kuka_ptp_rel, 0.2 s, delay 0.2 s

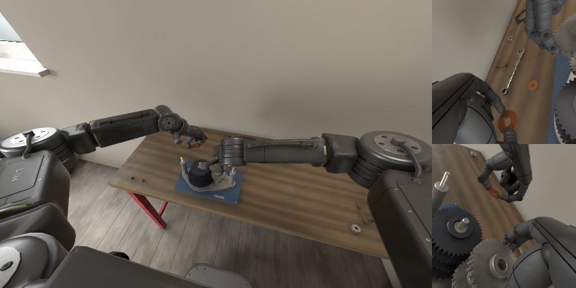R joints 87 13 -102 107 47 -68 79, 467 89 958, 0 0 -100, 90 44 0, 61, tips 13 1 105, 20 75 106, 5 75 105, -9 36 47, -18 35 42. L joints 74 57 -85 100 82 -46 -4, 548 204 946, 0 0 -100, -70 71 0, 13, tips 14 -21 91, 15 -56 92, 5 -37 57, -8 -34 50, -18 -33 46. Torso joints 753. Base. Camera 133 21 1424, 67 16 -72, 23 -97 0

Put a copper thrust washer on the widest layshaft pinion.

R: PTP_REL {A1 -1.82, A2 -0.24, A3 -0.90, A4 -1.11, A5 -2.08, A6 0.90, A7 0.29}
R: GRIP(46.6)
L: GRIP(0.0)
